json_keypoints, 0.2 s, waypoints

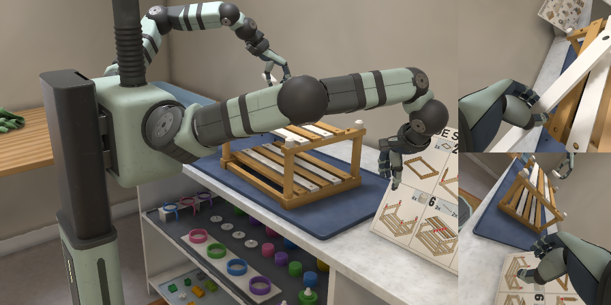R 468 -452 174, -1 1 -100, 43 90 1, 42, tips 13 12 105, 18 66 105, 3 66 105, -11 67 102. L 570 101 265, -3 -6 -100, -90 43 0, 25, tips 12 -20 104, 17 -58 105, 3 -58 105, -11 -58 102. Base. Camera -333 -1079 634, 48 79 -38, 85 -53 -2
{"right": {"points": [469.1, -453.4, 294.4, 455.3, -480.3, 174.3, 481.7, -424.7, 174.6], "thumb": [13.1, 12.2, 104.7], "index": [17.7, 66.4, 105.3], "middle": [3.3, 66.3, 105.3], "ring": [-10.8, 66.7, 102.4]}, "left": {"points": [573.4, 108.5, 384.7, 549.3, 111.3, 265.1, 590.0, 91.7, 265.0], "thumb": [11.9, -20.3, 104.5], "index": [17.1, -58.0, 105.2], "middle": [3.3, -58.1, 105.5], "ring": [-11.0, -58.1, 102.0]}, "base": [0.0, 0.0, 0.000]}

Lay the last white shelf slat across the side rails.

{"right": {"points": [468.8, -453.8, 294.3, 454.9, -480.9, 174.2, 481.5, -424.9, 174.4], "index": [17.7, 66.5, 105.3], "middle": [3.4, 66.1, 104.6], "ring": [-10.8, 66.9, 102.4]}, "left": {"points": [582.8, 59.5, 383.1, 565.4, 56.5, 263.5, 594.7, 47.7, 263.3], "thumb": [11.6, -35.3, 100.5], "index": [16.9, -50.0, 103.3], "middle": [3.6, -53.5, 104.2], "ring": [-10.8, -56.1, 101.7]}}
